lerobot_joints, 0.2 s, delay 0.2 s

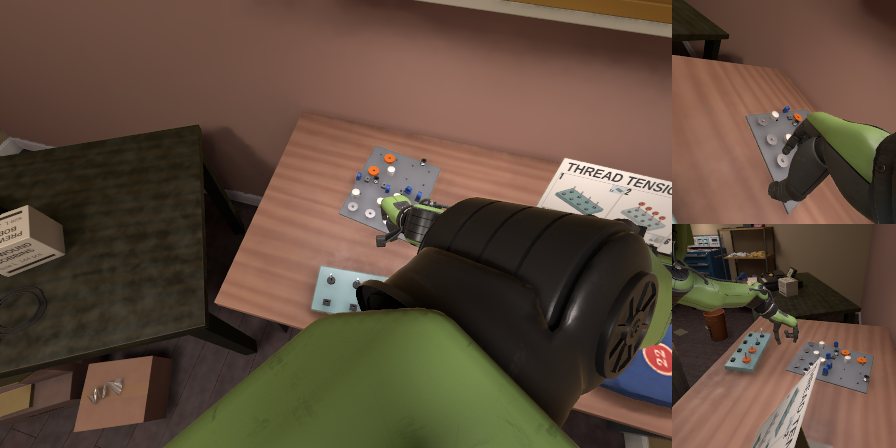R joints -39 46 118 -53 67, 292 -377 86, -1 -1 -100, 88 -48 0, 29, tips 15 16 125, 15 77 126, 7 43 74, -10 40 66. Torso joints 849. Base. Head -40 62. Camera 99 -42 785, 36 -30 -88, -64 -77 0
{"j1.pos": -39.4, "j2.pos": 46.3, "j3.pos": 118.1, "j4.pos": -52.5, "j5.pos": 67.0, "grip.pos": 30, "thumb_x.pos": 14.8, "thumb_y.pos": 16.2, "thumb_z.pos": 124.6, "index_x.pos": 14.9, "index_y.pos": 77.3, "index_z.pos": 125.8, "middle_x.pos": 6.6, "middle_y.pos": 43.3, "middle_z.pos": 74.1, "ring_x.pos": -10.0, "ring_y.pos": 40.3, "ring_z.pos": 66.2, "t1.pos": 849.1, "forward.pos": 0.0, "left.pos": 0.0, "turn_left.pos": 0.0, "pan.pos": -40.0, "tilt.pos": 62.0}

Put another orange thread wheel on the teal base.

{"j1.pos": -30.0, "j2.pos": 42.2, "j3.pos": 113.3, "j4.pos": -63.7, "j5.pos": 74.0, "grip.pos": 31, "thumb_x.pos": 14.9, "thumb_y.pos": 16.1, "thumb_z.pos": 124.6, "index_x.pos": 14.9, "index_y.pos": 77.4, "index_z.pos": 125.7, "middle_x.pos": 6.6, "middle_y.pos": 43.3, "middle_z.pos": 74.2, "ring_x.pos": -10.0, "ring_y.pos": 40.3, "ring_z.pos": 66.3, "t1.pos": 849.1, "forward.pos": 0.0, "left.pos": 0.0, "turn_left.pos": 0.0, "pan.pos": -39.9, "tilt.pos": 62.0}
